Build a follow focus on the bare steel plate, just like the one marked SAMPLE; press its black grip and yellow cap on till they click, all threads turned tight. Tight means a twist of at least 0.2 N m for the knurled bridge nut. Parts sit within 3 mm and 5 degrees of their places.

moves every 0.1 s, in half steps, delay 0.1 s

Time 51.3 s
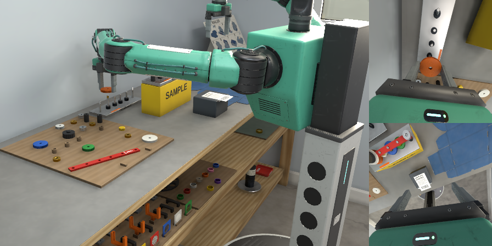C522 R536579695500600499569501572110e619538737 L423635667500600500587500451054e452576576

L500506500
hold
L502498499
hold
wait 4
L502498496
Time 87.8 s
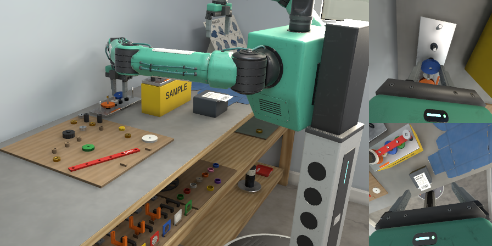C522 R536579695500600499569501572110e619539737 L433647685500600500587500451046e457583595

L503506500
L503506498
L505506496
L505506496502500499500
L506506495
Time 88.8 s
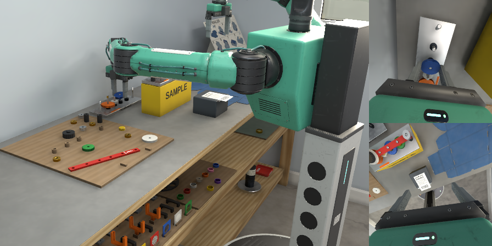C522 R536579695500600499570501572110e619539737 L433647685500600501587501451046e456583594

L497506492
L495506494
L494506495
L491506494
L490508497
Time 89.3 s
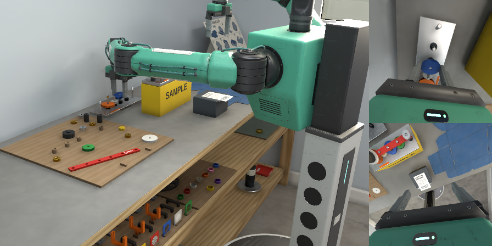C522 R536579695499600499570501572110e619539737 L433647685500600501587500451046e456583594

hold
L492506499
L490508500
L493508500
L496506501
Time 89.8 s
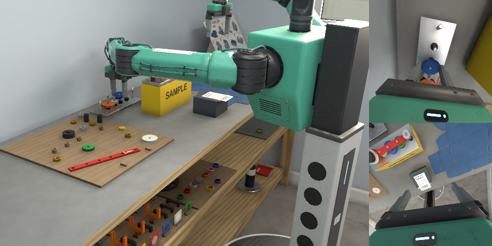C522 R536579695500600499569501572110e619539737 L432647685501600500587499451046e457583595

L497506500
L500506497
L502506496
L504506495
L505506496
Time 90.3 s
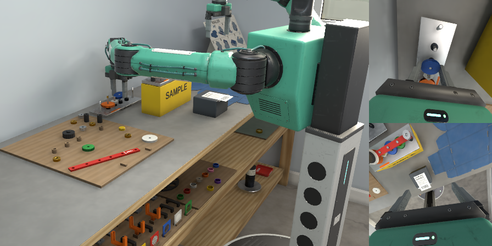C522 R536579695500600499569501572110e619539737 L433647685500600500587500451046e457583595

hold
hold
hold
L504506499
L506506498
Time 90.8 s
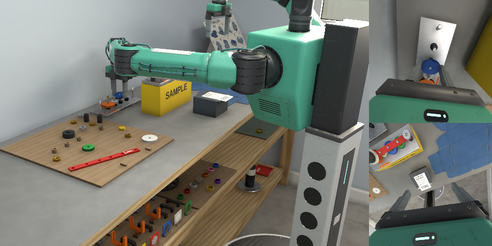C522 R536579695500600499569501572110e619539737 L433647685500600500587500451046e456583594

hold
L506506498
L508506497
L509506496
hold
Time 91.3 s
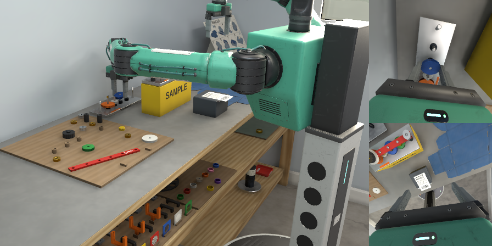C522 R536579695500600499569501572110e619539737 L433647685499600500587501451046e456583594

L508506494
hold
L508506491
L507506490
L504506489
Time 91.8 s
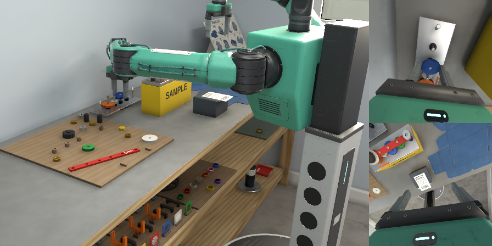C522 R536579695500600499570501572110e619539737 L434647684499600501587502451046e456583593

L501506492499500498500
L501508494498500501500
L499510496
L499512496501500502500
hold
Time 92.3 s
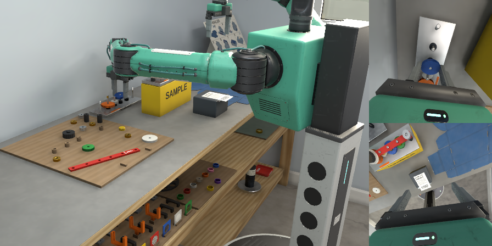C522 R536579695499600500569501572110e619539737 L433647684498600501587503451046e456583593

L499514496
L499514496498500501500
L499514496
L499512496
L499510496
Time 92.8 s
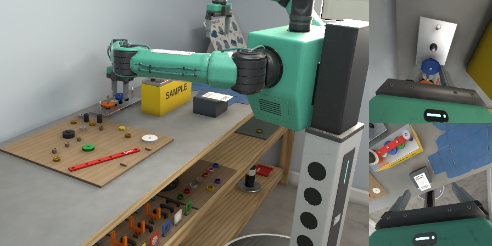C522 R536579695500600499569501572110e619539737 L433648685496600502587504451046e456583593

hold
L499510496
L499510496500498500500
L499510496
L499510496
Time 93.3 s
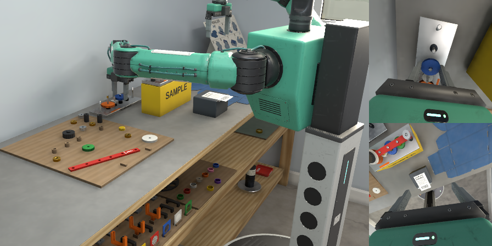C522 R536579695500600499569501572110e619539737 L433649685496600502587504451046e456584593

L498510497498500501500
L498508497
L498508497
L499510496
L499510496
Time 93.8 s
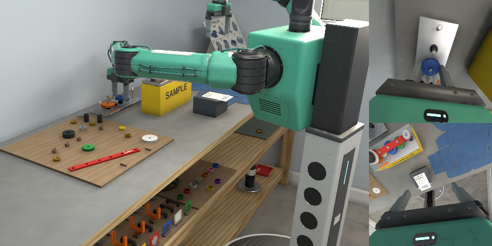C522 R536579695500600499569501572110e619539737 L433650685496600501587504451046e456584594

L499512496
hold
L499512496
L499512496497498500500
L499512496
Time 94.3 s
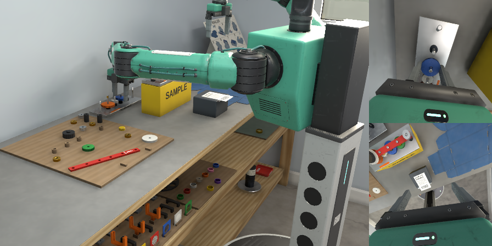C522 R536579695500600499569501572110e619539737 L433651685496600501587504452046e456585594

L500512497
L499512496
L499512496
hold
L500512497
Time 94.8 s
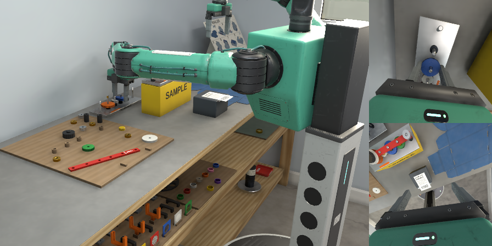C522 R536579695500600499569501572110e619539737 L433651685496600500588504452046e457585595

L500500497
hold
hold
hold
hold
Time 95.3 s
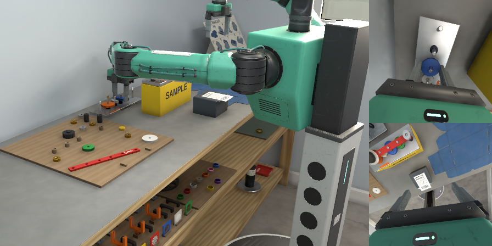C522 R536579695500600499569501572110e619539737 L433651685496600500588503452046e457585595

L500500497500500500511
hold
hold
L502496499
L503494500
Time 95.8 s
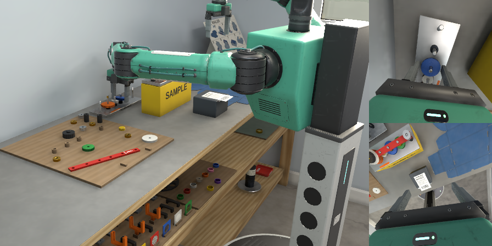C522 R536579695500600499569501572110e619539737 L433651685496600500588503452057e457585594

L502486499
L502474496
L500454487
L499440468
L495440429
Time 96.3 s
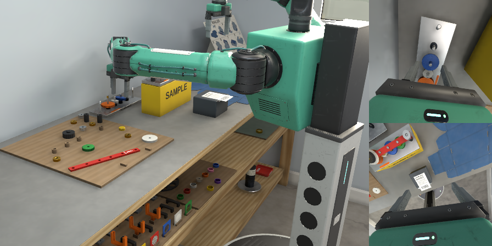C522 R536579695500600499569501572110e619539737 L433644684496600500588503452057e456583593

L491452394e473476398
L488470374e476484381
L488486370500500497495e485494379
L488498370e493498380
L489502368
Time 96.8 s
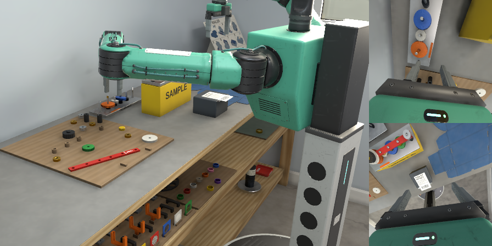C522 R536579695500600500570501572110e619538737 L430635653497600501588504452052e450577564

L489502368499502498500
L491510367
L489514368
L489514371498500497500e529508396
L489514371e538500397
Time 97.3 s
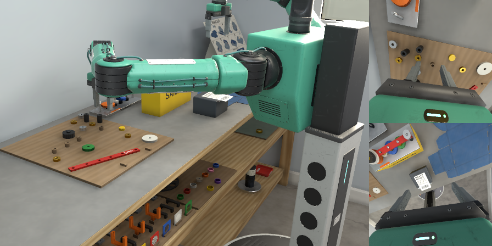C522 R536579695500600499569501572110e619539737 L427638617498600501587503451052e454579530

L489512371
L492512372
L491514374499502498500
L492520389
L493526410
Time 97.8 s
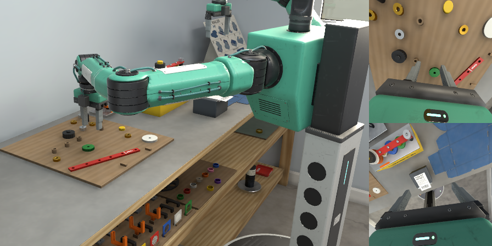C522 R536579695500600500569501572110e619539737 L423642582499600500587501451052e467581502

L495530444
L498532471
L502520489
hold
hold
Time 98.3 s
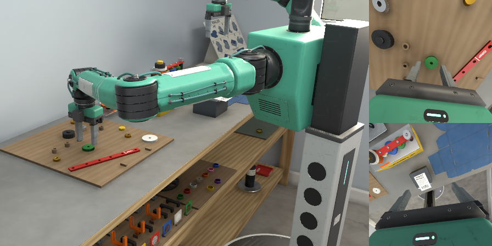C522 R536579695500600499570501572110e619539737 L422649571500600500587500451052e473582493

L503498500
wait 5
L504496502
hold
hold
L503500500
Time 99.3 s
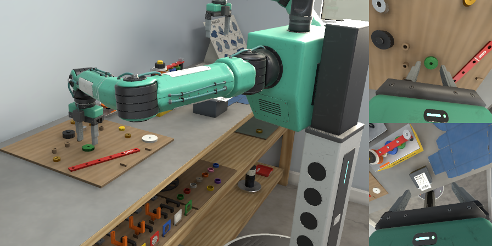C522 R536579695500600500569501572110e619539737 L422649571500600500587500451052e473582493

L504510499
L506520501
L506524501
L503520500
L503512500
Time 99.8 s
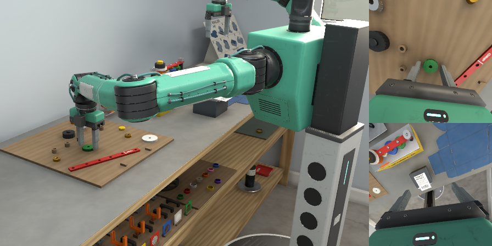C522 R536579695500600500569501572110e619539737 L423654571500600500587500451052e473582494

L503502500502500499460
L503498500502500499460
L502498499500500500460
L502498499498500501490
L501494502500500500490
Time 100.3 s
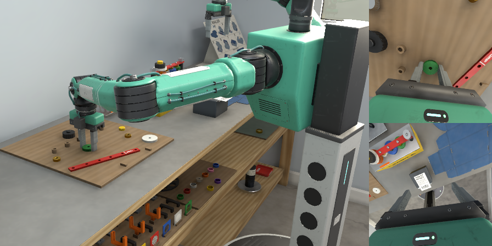C522 R536579695500600500569501572110e619539737 L423655571500600500587500451038e473582494

L504472509501500502490
L505450524
L511446559
L516452595
Re497500500 L517464617499500498500e443490585
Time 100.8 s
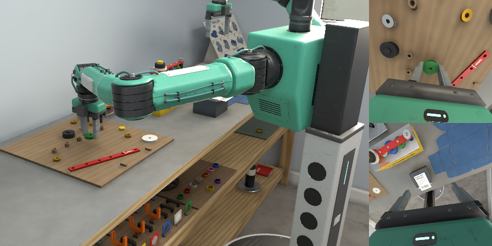C522 R536579695500600500570500572110e619539737 L424646581499600501587501451038e470582497

L518474624e443488595
L518478624e448490601
L519478623
L519478623
L519478623
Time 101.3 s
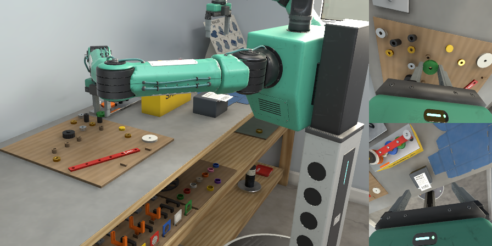C522 R536579695500600500569500572110e619538737 L428640615500600500587500451038e456580522

L519480623e473492618
L520480624e481490619
L520480624e489488623
L519482623
L518482624
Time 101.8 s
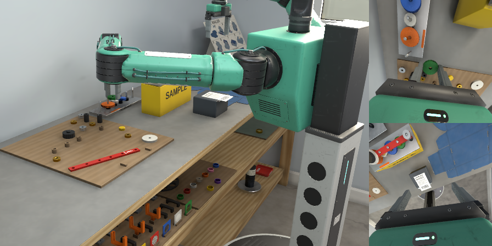C522 R536579695500600500570501572110e619539737 L433635649500600500587500451038e450577554

L518488624
L519496623
L520502620e533498628
L516510608
L511518589
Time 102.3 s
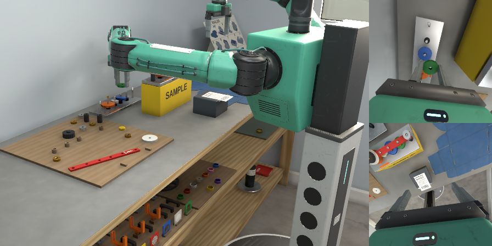C522 R536579695500600500569501572110e619539737 L437634684500600500587500451038e455576589

L509532556
L504536525
L499526506
hold
hold
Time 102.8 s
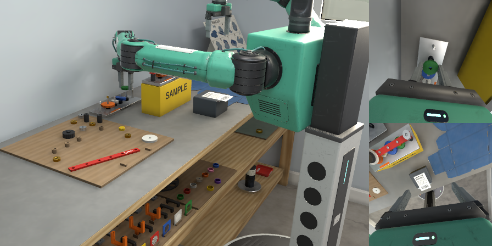C522 R536579695500600499569501572110e619539737 L438641695499600500587501451038e461581604

hold
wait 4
L502500496
L501500494
hold
hold
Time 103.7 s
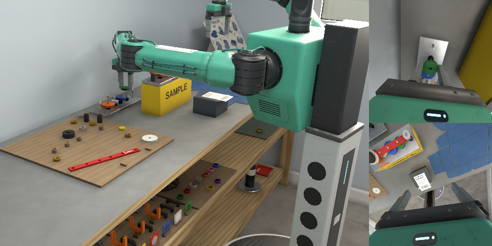C522 R536579695500600499569501572110e619539737 L438641694499600500587501451038e460581603

hold
L503476490
L503456478
L505458446
L508478417e468486417
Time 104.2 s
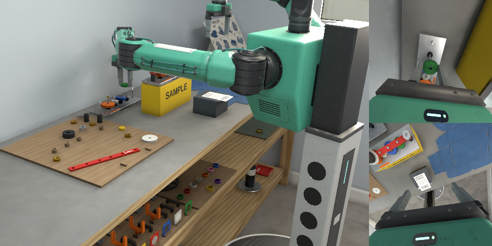C522 R536579695500600499569501572110e619539737 L439635691499600500587501451038e459579600

L507498402e468494407
L507512400e473504408
L509524401
L509528406
L508536414
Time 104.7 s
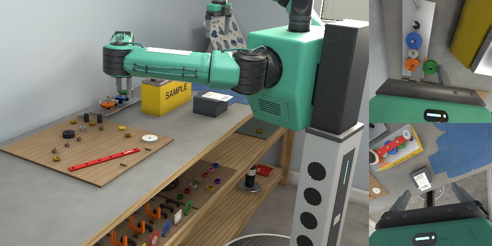C522 R536579695500600499570501572110e619539737 L441638665499600501587501451038e451578574

L507544425499500498500
L507552445
L505556466
L502552483e500516497
L502542493
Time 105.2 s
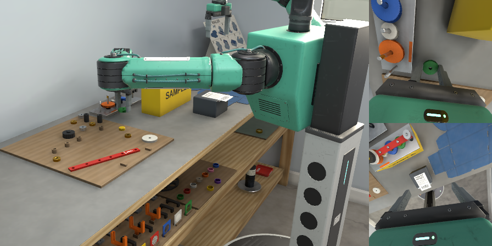C522 R536579695500600500569501572110e619539737 L442652650500600500587500451038e450584558

L503522498
hold
hold
hold
hold
L501496502
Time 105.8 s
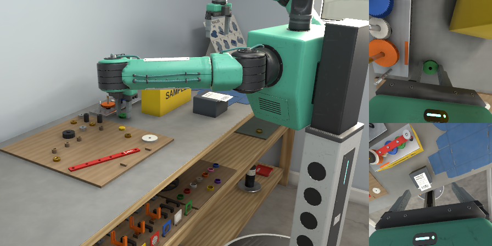C522 R536579695500600500569501572110e619538737 L442656649500600500587500451038e450585557

L502496503
hold
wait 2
L502500499
L502504499
L503506498
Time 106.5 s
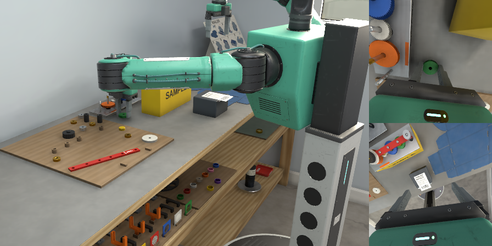C522 R536579695500600500569501572110e619538737 L442656650500600500587500451038e450585558

L503506498
L502504499
hold
hold
L502498499500500500511
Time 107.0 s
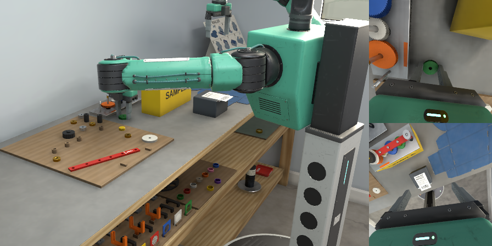C522 R536579695500600500569501572110e619538737 L442658650500600500587500451038e450586558

hold
hold
hold
L503496500
L503486500
L503474500
